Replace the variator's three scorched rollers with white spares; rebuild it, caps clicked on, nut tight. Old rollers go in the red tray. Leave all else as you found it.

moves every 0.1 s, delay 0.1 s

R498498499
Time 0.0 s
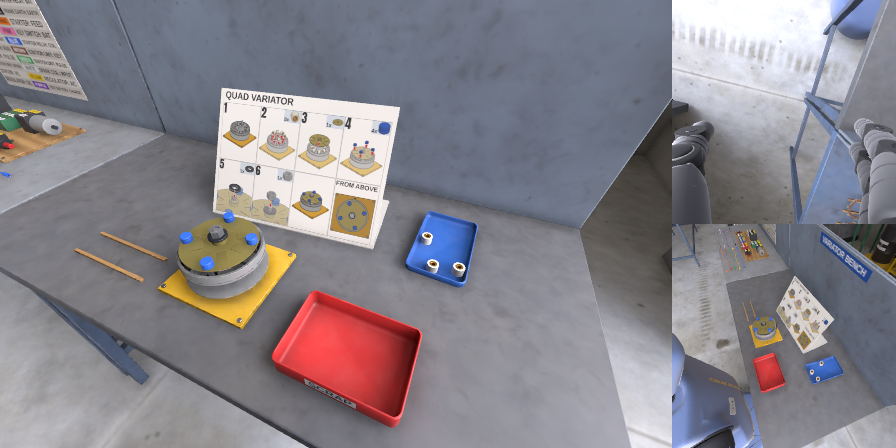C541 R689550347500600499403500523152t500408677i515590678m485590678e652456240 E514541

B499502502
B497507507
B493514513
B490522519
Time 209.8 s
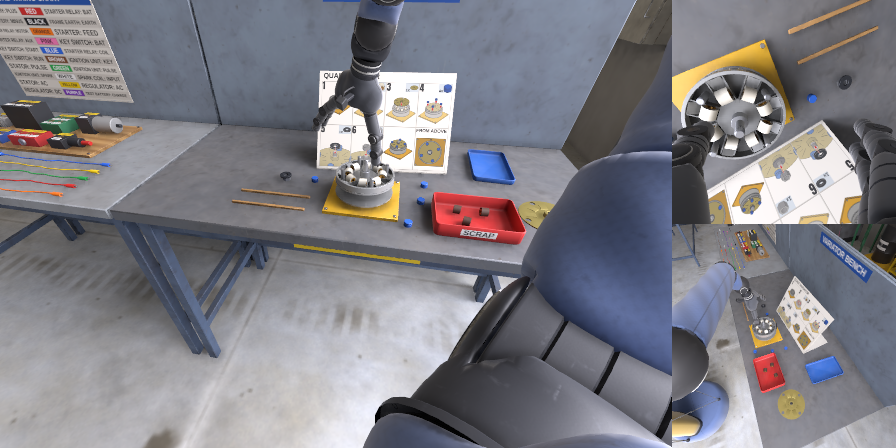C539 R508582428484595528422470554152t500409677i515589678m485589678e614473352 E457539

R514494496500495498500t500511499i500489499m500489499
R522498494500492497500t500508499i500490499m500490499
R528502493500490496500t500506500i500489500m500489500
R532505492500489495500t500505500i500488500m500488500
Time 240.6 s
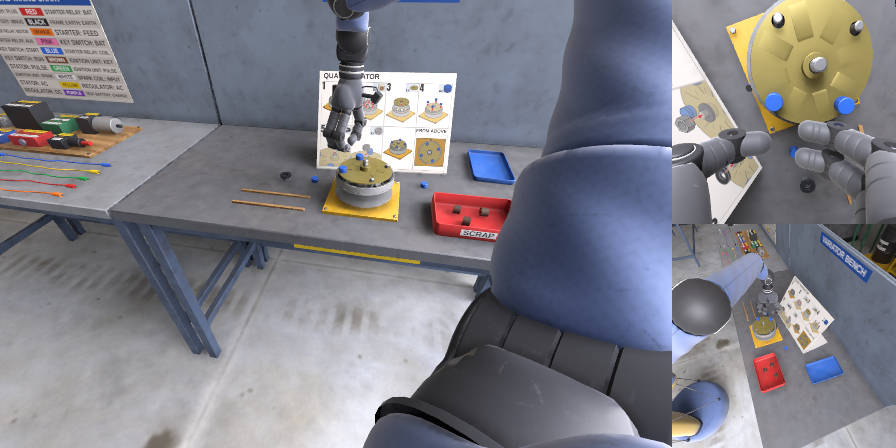C539 R505594444497600496446495416025t500476658i515523660m485523660e587474371 E457539

R457524508503500499500
R467530506503500500500
R478534503502500500500
R485535502502500500500
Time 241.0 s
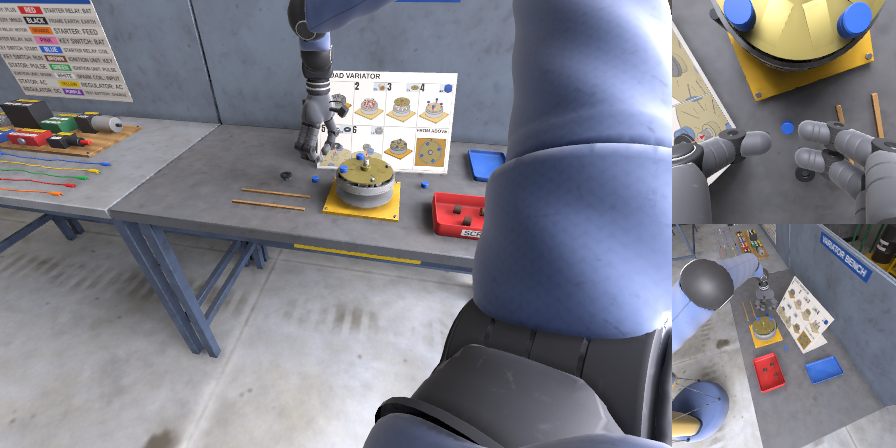C540 R488605447500600499446499416025t500476658i515523660m485523660e568476378 E457539

R492530501
R497523499
R500512498
hold
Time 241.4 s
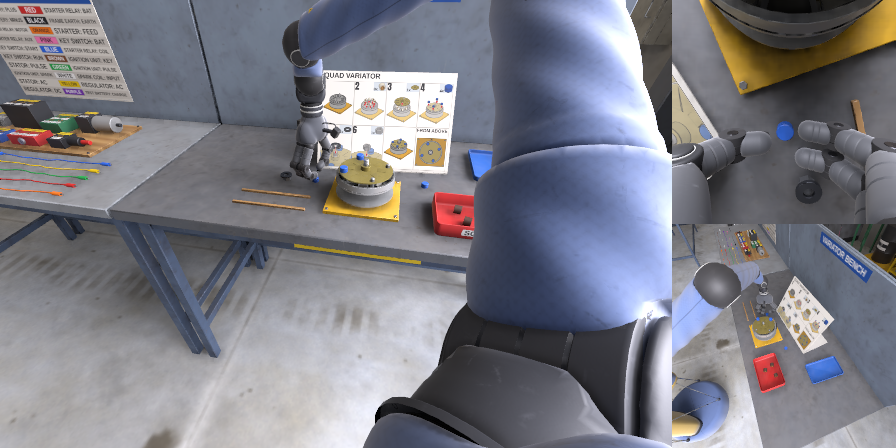C540 R485618448501600500446500416025t500476658i515523660m485523660e563482384 E457539

hold
hold
hold
R500504499
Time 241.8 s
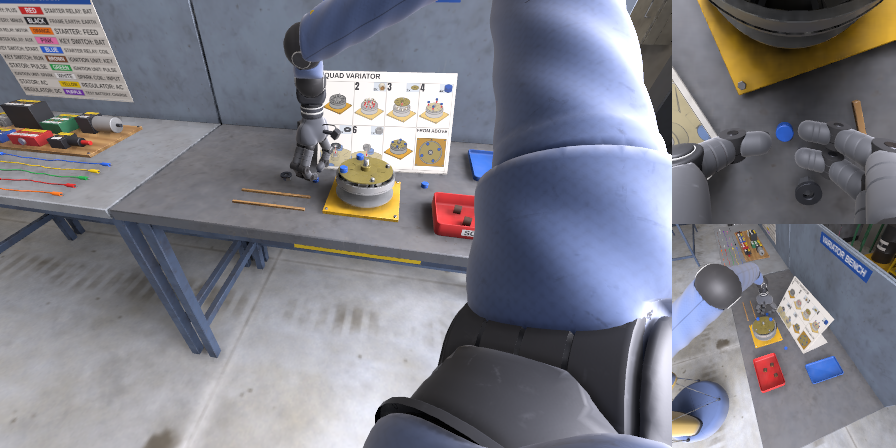C540 R485618448500600500446500416025t500476658i515523660m485523660e564483384 E457539

R501509499
R501510499
R501508499
R500504499
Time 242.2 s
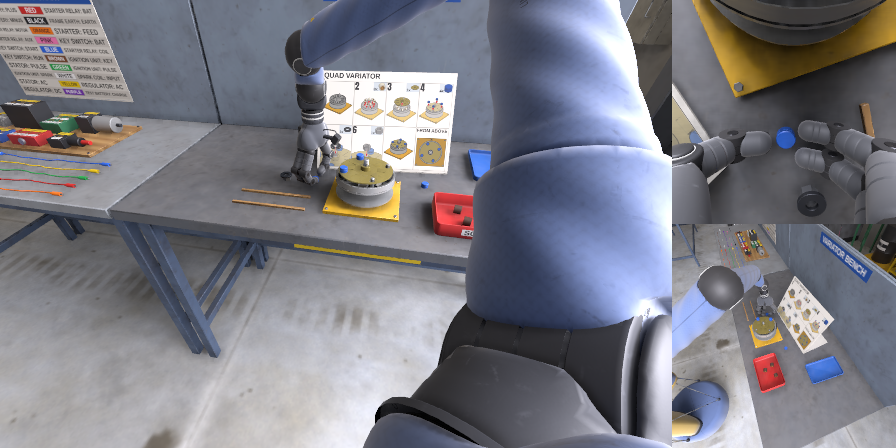C540 R485622448500600500446500416025t500476658i515523660m485523660e563484385 E457539

hold
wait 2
Rt500505500i500496500m500496500
Rt500506500i500495500
R500499498i500495500m500495500
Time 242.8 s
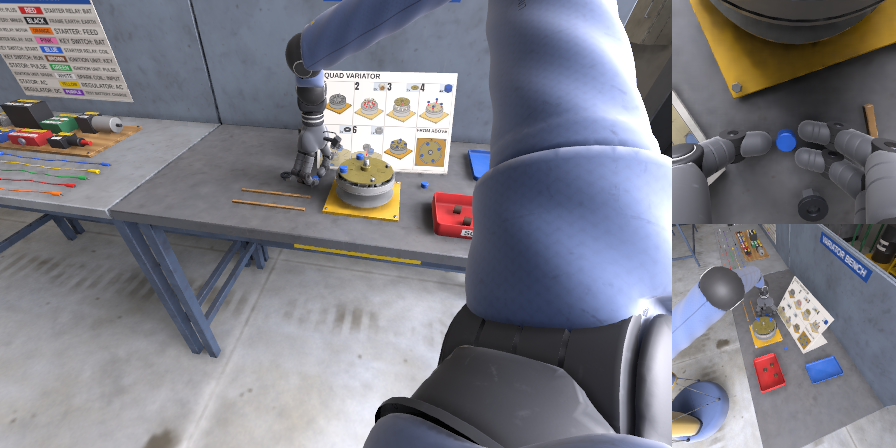C540 R485623448500600500446500416023t500477658i515523660m485522660e563485386 E457539

Rt500503500i500495500m500495500
Rt500502500i500495500m500495500
Rt500502500i500495500m500495500
Rt500498500i500499500m500500501
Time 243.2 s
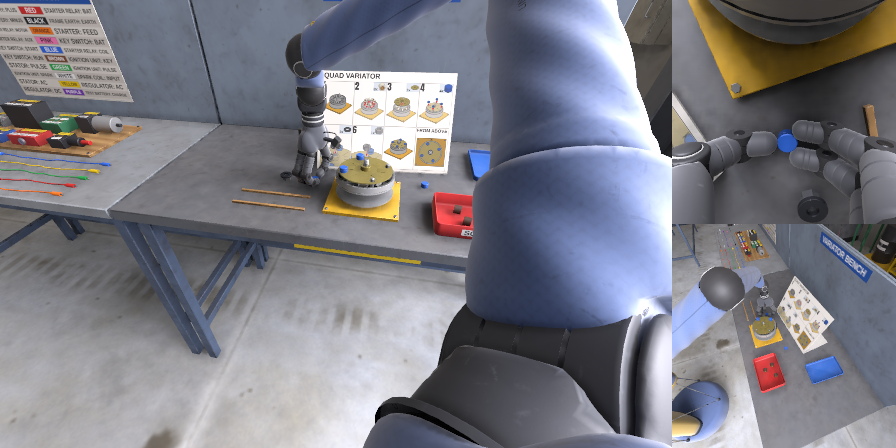C540 R485623448500600500446500416012t500482658i515517660m485516660e563485386 E457539

Rt500502498i500498498m500499499
Rt500505496i500496497m500496497
Rt500509495i500494496m500494496
R500497499
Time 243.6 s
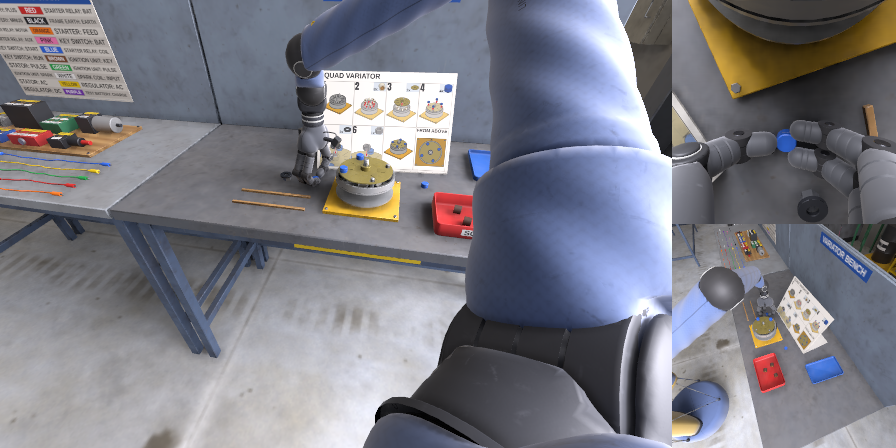C540 R485623448500600500446500416010t500482657i515515659m485515660e563485386 E457539

R500493499t500507497i500494497m500493497
R500489498t500506498
R500486498
R501486499i500493498
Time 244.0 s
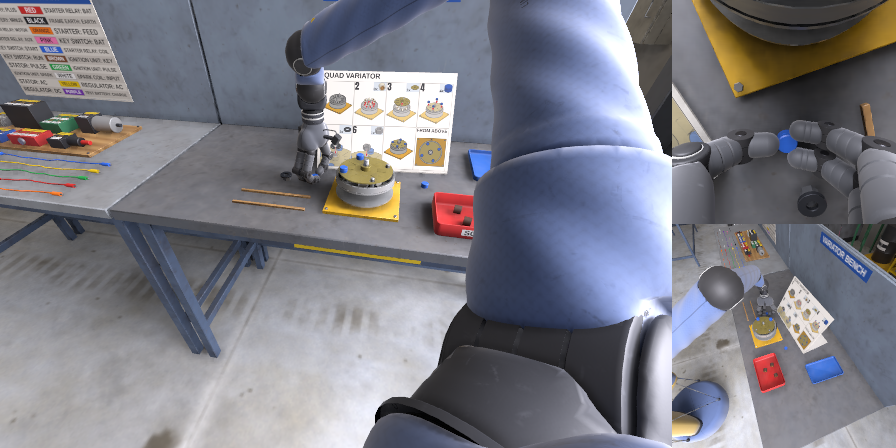C540 R485621448500600500446500416008t500484656i515515659m485515659e564484385 E457539

R501490499
hold
hold
hold
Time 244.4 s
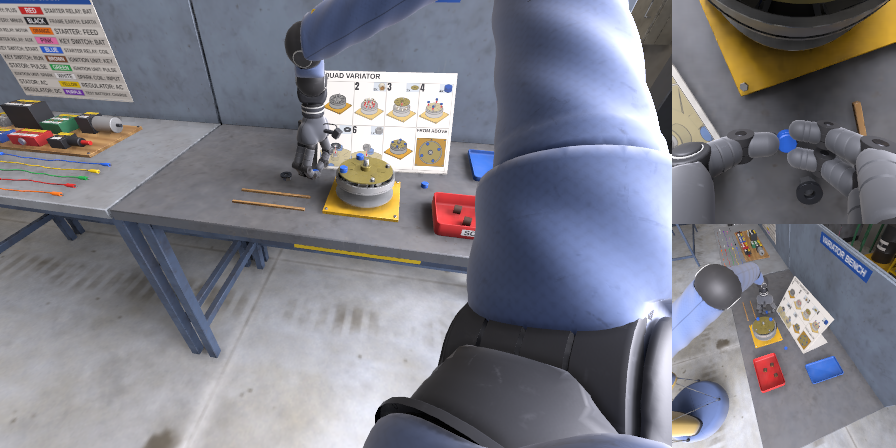C540 R485618448500600500446500416008t500484657i515514660m485515660e564482384 E457539

R500488498
R502476497
R509464495
R517459492500500501500
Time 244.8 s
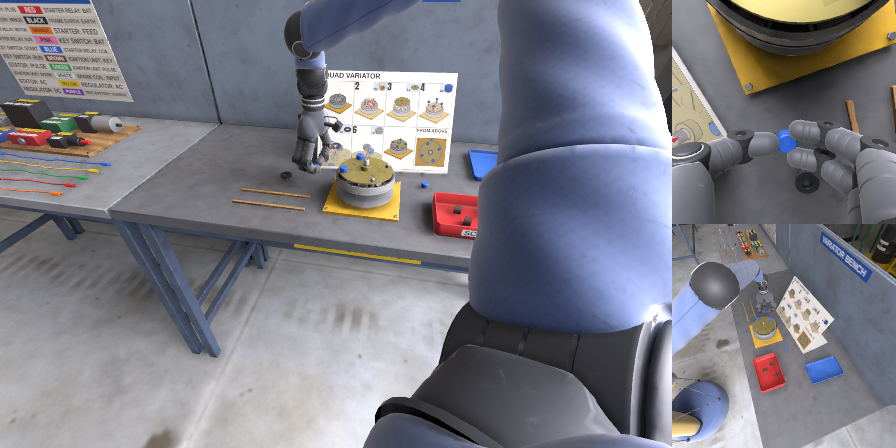C540 R486611447500600500446500416008t500484657i515514660m485515660e565480382 E457539

R526459489499500501500
R534464486498500501500
R541471483
R547476481498500501500
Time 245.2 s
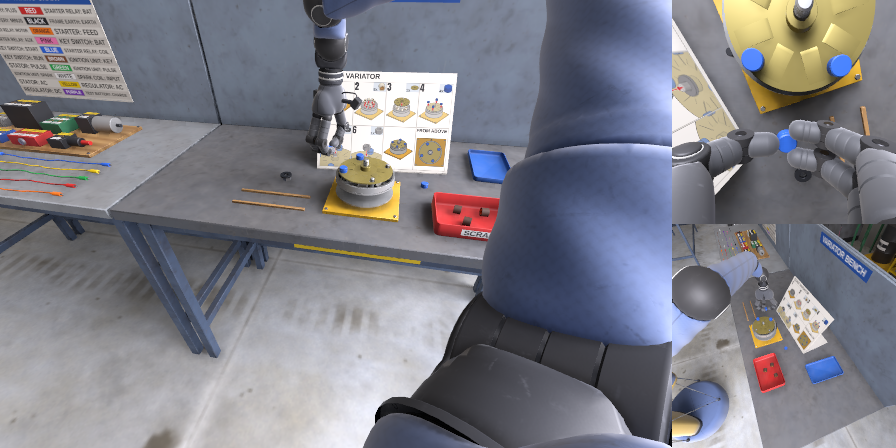C540 R498595443498600499446498416008t500484657i515514660m485515660e578474374 E457539

R549482480497500501500
R551486480497500501500
R550490480497500500500
R547495481497500500500
